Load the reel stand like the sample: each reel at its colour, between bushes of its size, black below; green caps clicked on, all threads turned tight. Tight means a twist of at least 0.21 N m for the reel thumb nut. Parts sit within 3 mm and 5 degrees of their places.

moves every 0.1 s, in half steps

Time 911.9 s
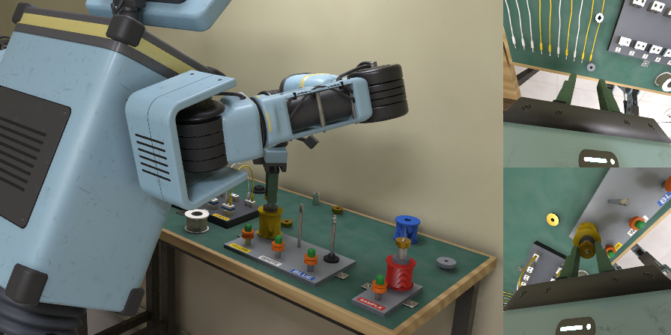C518 R515629587500600500499500400028e556554525 L419616651500600500573500432039e342564647

R500500500500606500500
R500502500500606500500e497494504
R500500500500606500500
R500500500500606502500
R500500500500606502500e500492500
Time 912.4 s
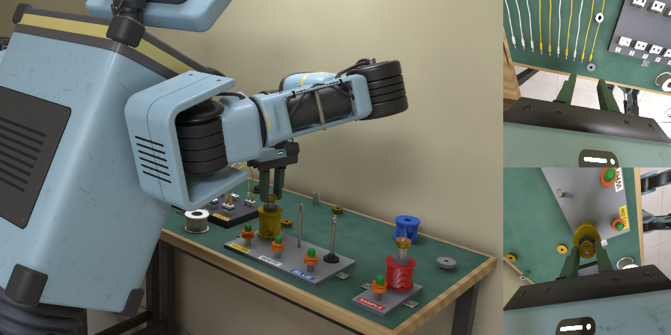C518 R515629587500600500416500445028e556553525 L419616651500600500573500432039e342564647

R500500500500606500500
R500502500498606500500
R500502500498606502500e498490500
R500502500500606502500
R500502500500608500500
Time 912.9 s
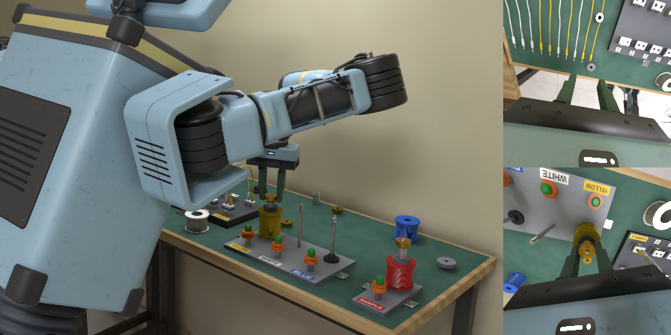C518 R515629587500600500408500539028e555550526 L419616651500600500573500432039e342564647

R500502500500608500500
R500502500500606500500e495488503
R500502500500606500500
R500502500500606502500
R500502500500606502500
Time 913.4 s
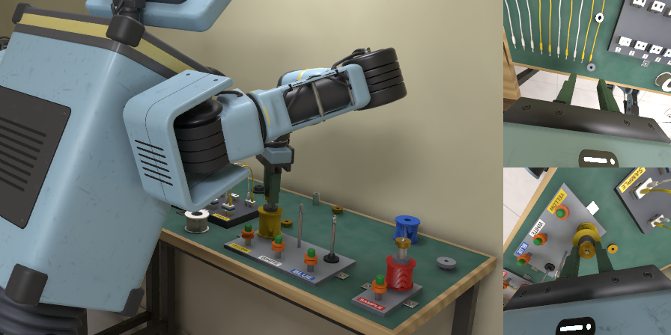C518 R515629587500600500481500598028e554548526 L419616651500600500573500432039e342564647

R500502500500606500500e495488503
R500502500500606500500
R500502500500600500500
R500502500500564500500
hold
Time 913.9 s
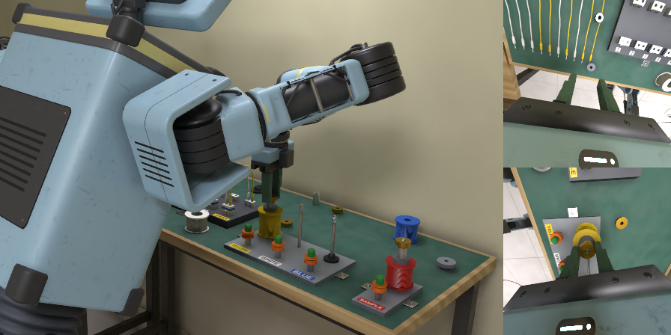C518 R515629587500600500554499584028e553546527 L419616651500600500573500432039e342564647

hold
R500502500500500500500
Re498494502
hold
hold
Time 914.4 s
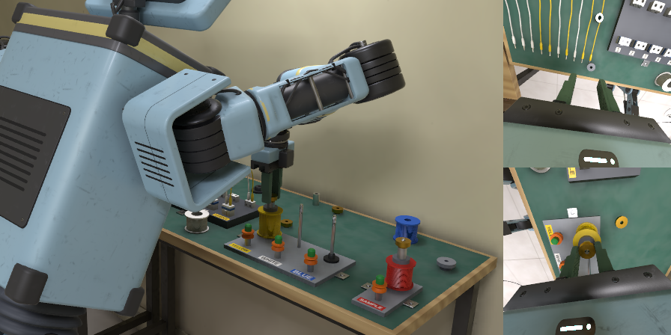C518 R515629587500600500555499583028e553545527 L419616651500600500573500432039e342564647

R500502500500498500510
R500502500500498500508
R500500500
hold
R500498500500494500500
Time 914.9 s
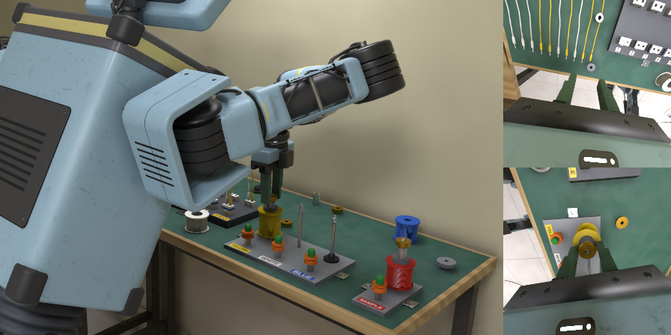C518 R515630587500600500555500584036e553545527 L419616651500600500573500432039e342564647

R500500500500456500500
R500500500500418500500
R500500500500398500500
R500500500500394500500e502510500
R500500500500394500500
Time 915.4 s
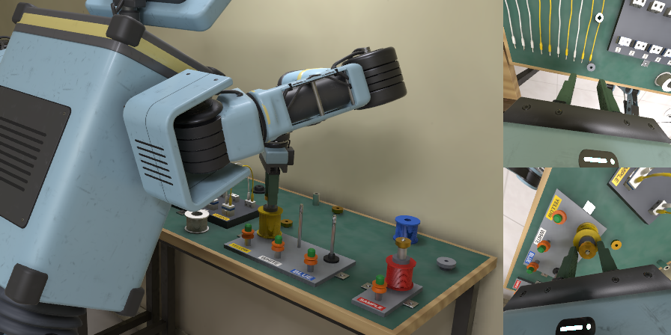C518 R515630587500600500488500599036e554548526 L419616651500600500573500432039e342564647

R500500500500394500500
R500500500500394500500e502506498
R500500500500394500500
R500500500502394500500
R500500500502394500500e502510498
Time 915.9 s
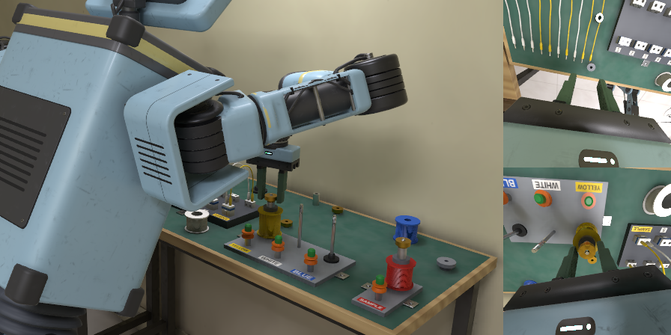C518 R515629587500600500407500537036e555550526 L419616651500600500573500432039e342564647

R500500500500394500500
R500500502500392500500
R500500500500394500500e502506498
R500500500502394500500
R500500500502394500500
